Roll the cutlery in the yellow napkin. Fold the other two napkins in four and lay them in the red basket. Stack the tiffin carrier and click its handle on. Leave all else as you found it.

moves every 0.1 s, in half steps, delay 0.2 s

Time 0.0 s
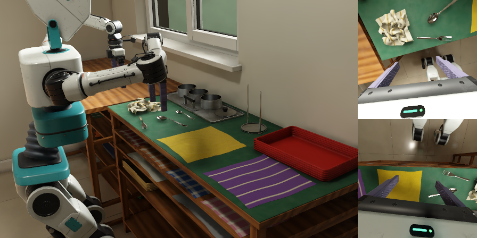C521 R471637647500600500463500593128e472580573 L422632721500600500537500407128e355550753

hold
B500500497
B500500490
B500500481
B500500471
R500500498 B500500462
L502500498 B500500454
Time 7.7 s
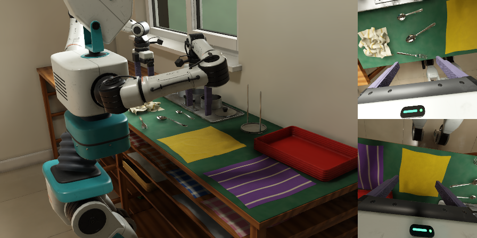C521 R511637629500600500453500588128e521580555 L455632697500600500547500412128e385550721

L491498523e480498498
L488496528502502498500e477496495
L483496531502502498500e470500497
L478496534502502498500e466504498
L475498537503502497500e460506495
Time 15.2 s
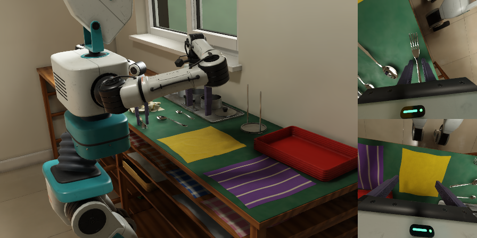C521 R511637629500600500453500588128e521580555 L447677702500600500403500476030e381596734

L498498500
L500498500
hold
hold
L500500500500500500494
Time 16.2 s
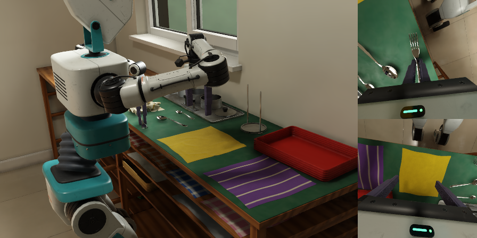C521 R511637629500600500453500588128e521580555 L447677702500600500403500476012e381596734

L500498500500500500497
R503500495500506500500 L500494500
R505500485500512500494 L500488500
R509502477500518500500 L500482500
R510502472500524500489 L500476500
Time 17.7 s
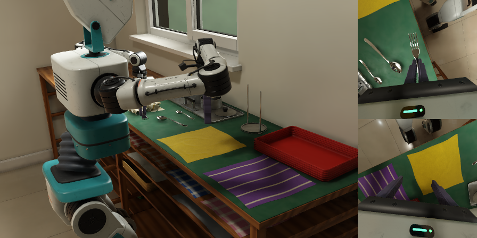C521 R519639609500600500507500600093e520581535 L449665700500600500403500474006e382593734

R514508454500528500500 L543488456500494500500
R514508456500528500494e485500458 L547490453500494500500e573486494
R512508458498528500500 L550490450500494500500
R511508459498530500493 L551492446500494500500
R508510463500530500500 L552494444500496498500
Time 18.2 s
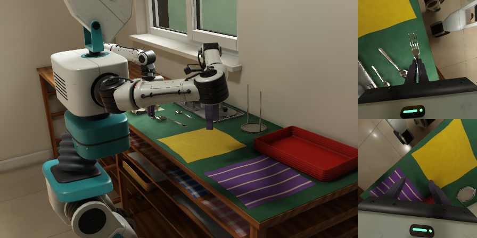C521 R523641596500600500534499594081e517583523 L461662689499600500405499468006e399591734

R507508467500528500494 L551496446498494498500
R505508470500526500500 L549496447498494500500
R504508474500526500496 L547498447500494500500e569496468
R501508478500522500500 L547500445500494498500e565494465
R500508480500518500497 L550502444498494498500e562496463
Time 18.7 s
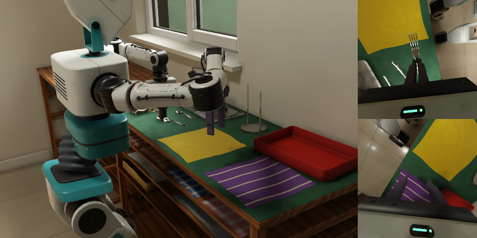C521 R525644587500600500558500581064e513585514 L474661674499600500407499463006e420590728

R500508484500518500500 L552504440498494500500
R500510484500518502495 L553506438500494500500
R498510483500518502500 L551506436500494498500
R498510483500518500496 L551506438500494498500
R497508485500518500500 L549508439498494498500
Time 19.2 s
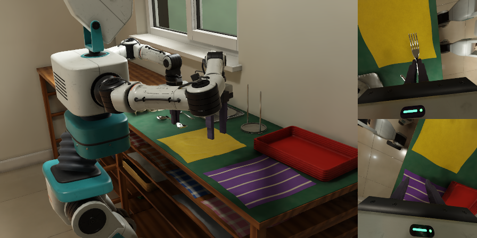C521 R525646582500600500572500569056e510586509 L489662657499600500409499458006e439590716

R497508487500518500497 L546510441498494498500e545504445
R497510487500518500500 L539514445500494498500e539500447
R499510487500516500497 L534520450
R498506489500514500500 L527532461
R497504493498512500500 L521540470
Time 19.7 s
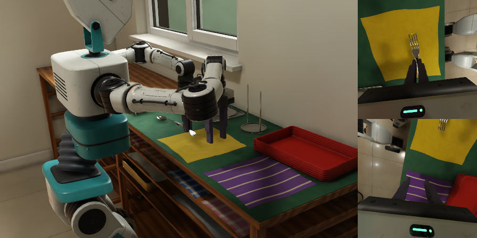C521 R524649578500600500583500556046e508588505 L501665641499600500412500453006e453591700

R497504495498508500500 L513536478498498500500
R499504496500506500500 L507524487
L503512495
hold
hold
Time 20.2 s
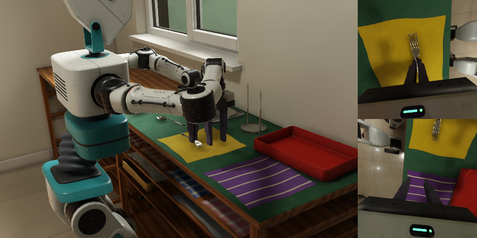C521 R524650576500600500588500548046e506589503 L505674634499600500412499452006e458597692

hold
L500504500
L500510500500502498500
L500514500
L500512502
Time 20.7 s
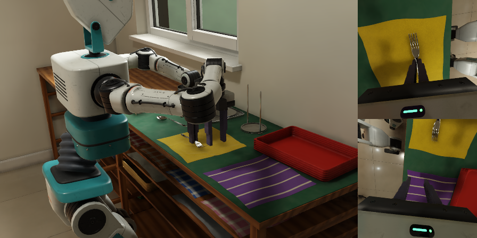C521 R524650576500600500588500548046e506589503 L505674634500600500412500452006e458597692

hold
L500502500
hold
hold
L500500500500500500522
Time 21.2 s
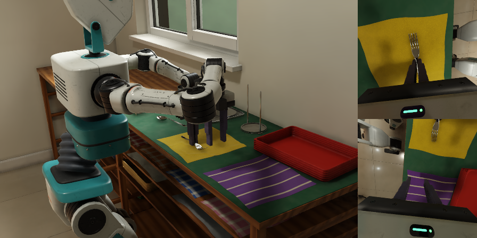C521 R524650576500600500588500548046e506589503 L505677634500600500412500453006e458598692

hold
hold
hold
hold
hold
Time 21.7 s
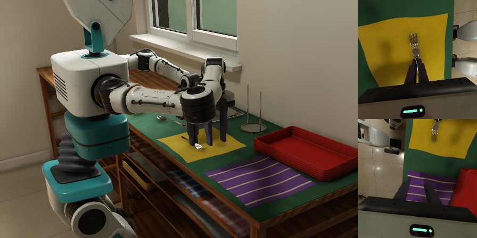C521 R524650576500600500588500548046e506589503 L505677634500600500412500452012e458598692

hold
hold
L500482500
L500464500
L500456502500498502500
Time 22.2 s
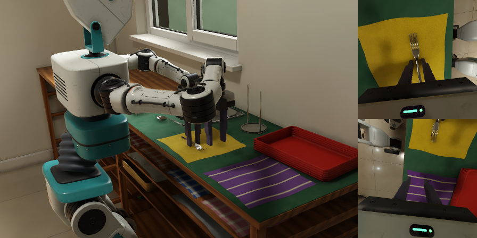C521 R524650576500600500588500548046e506589503 L505676634500600500412500453028e458598692

L499458506500496502500
L493466521500492500500
L485476538500490500500e483478531
L479482557500490500500
L472486572500490500500
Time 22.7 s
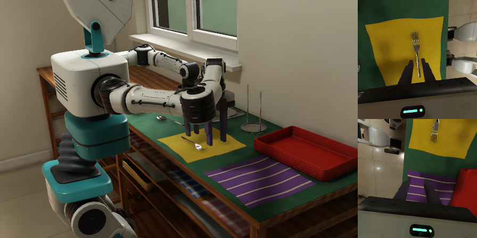C521 R524650576500600500588500548046e506589503 L504666637500600500414500449028e456594694

L469490583500490502500
L466492587500490502500
L467494583502488500500
L470496579502488500500e448492548
L473500576500490502500e450494542
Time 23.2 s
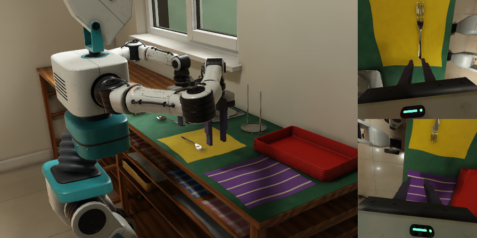C521 R524650576500600500588500548046e506589503 L496662659500600500420500440028e444591711

L475502574500490502500e448500540
L476504572500490502500e447502537
L476506572502490500500
L476508572502488500500
L478510571500488500500
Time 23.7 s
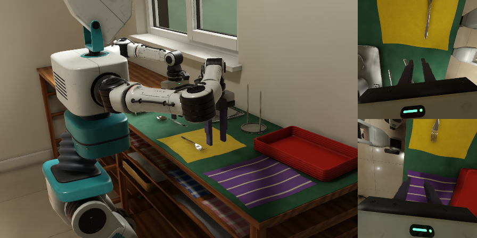C521 R524650576500600500588500548046e506588503 L489663679500600499426500432028e429590723

L478512569500490500500
L478514563502490500500
L480520551
R500500500 L485524538500498502500
L490524526
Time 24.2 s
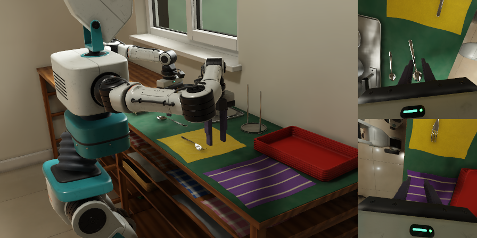C521 R524650576500600500588500548046e506588503 L482666698500600500433500425028e415592730

L495520515
L496512507
hold
hold
hold
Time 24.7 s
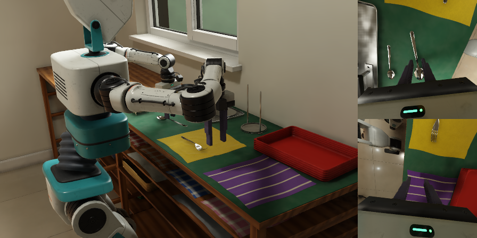C521 R524650576500600500588500548046e506588503 L480671703499600499434499425028e411595731

L502508500
L502518500502498498500
L500524500e502500500
Re500498500 L500522498e502502502
L500512500
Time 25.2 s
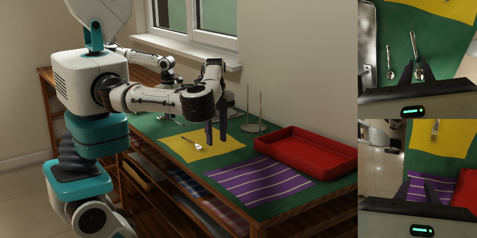C521 R524650576500600500588500548046e506588503 L480674703500600501434500425028e411596731

hold
hold
hold
L500500500500500500494
hold
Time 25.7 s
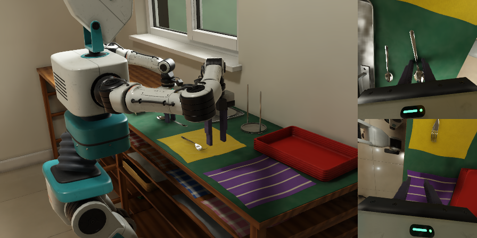C521 R524650576500600500588500548046e506588503 L480676703500600501434501425028e412596731

hold
hold
hold
L500500500500500500494
hold
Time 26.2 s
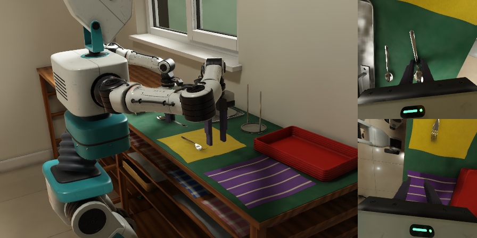C521 R524650576500600500588500548046e506588503 L480676703500600501434501425022e412596731

L500500500500500500494
hold
L500500500500500500497
hold
L500500500500500500497
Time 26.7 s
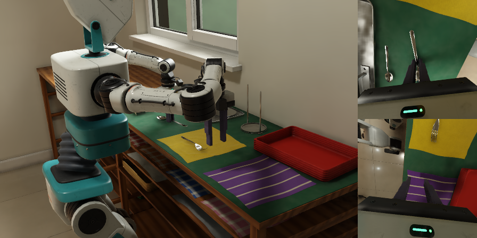C521 R524650576500600500588500548046e506588503 L480676703500600501434501425006e412596731

hold
hold
L500500500500500500504
hold
hold
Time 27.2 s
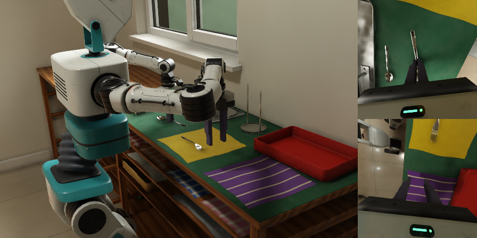C521 R524650576500600500588500548046e506588503 L480676703500600501434501425006e412596731

hold
hold
L500482500
L500462500
L500452500498502500500
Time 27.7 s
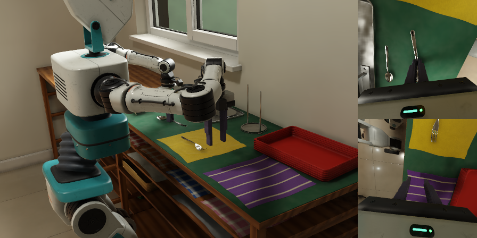C521 R524650576500600500588500548046e506588503 L480676703500600501434500425006e412596731

L501452496498504500500
L506462483500506500500
L514472466500510502500
L522480448500510502500
L530484431500510500500e550486480
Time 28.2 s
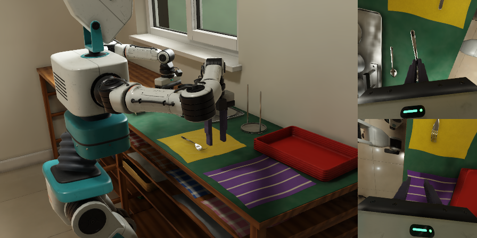C521 R524650576500600500588500548046e506588503 L481664700501600500432500427006e411592731

L533486419500510500500e562484471
L536488414500510500500
L536492412500510500500
L534496413500510500500
L531500419498512500500
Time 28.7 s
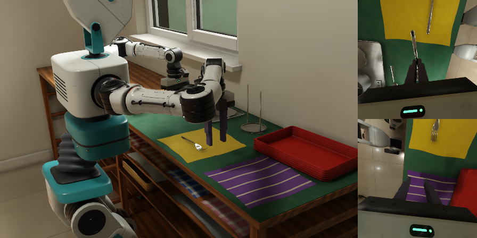C521 R524650576500600500588500548046e506589503 L490660680500600500425500434006e427589724

L531500425498512498500
L531502425498512498500e552494452
L530506423500512498500
L529508425500512500500
L528510428498512500500
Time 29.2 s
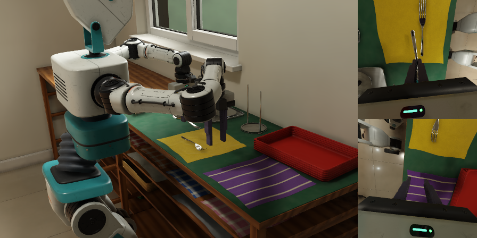C521 R524650576500600500588500548046e506589503 L498660658500600500418500443006e443589712

L527512436498512498500
L523516444500510498500
L518526457500506500500
L514536472
L510536484
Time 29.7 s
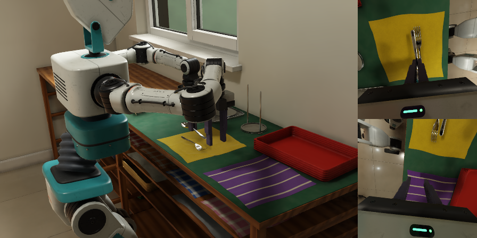C521 R524650576500600500588500548046e506588503 L506664640500600500412500452006e455591697

L505526489
L501514494
hold
hold
L497500505498500498500
